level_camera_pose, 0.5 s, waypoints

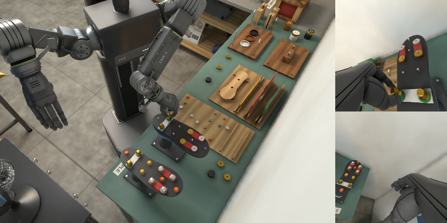R -285 539 361, 0 100 0, 52 0 -85, 81, tips 13 -10 103, 18 89 104, 3 90 105, -11 90 102, -24 88 86. L 20 801 518, 0 100 1, -100 0 5, 6, tips 14 -25 105, 13 -51 106, 5 -37 56, -8 -35 50, -18 -34 45. Base. Camera 1015, 1 83 55, 100 -2 0
R429635340500600500552500415081t500500500i500500500m500500500r500500500l500500500 L505700379500600501400500505006t500500500i500500500m500500500r500500500l500500500 B500500500

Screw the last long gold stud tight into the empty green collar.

L505702380500600501400500505000t500492498i501508497m500500501r500501501
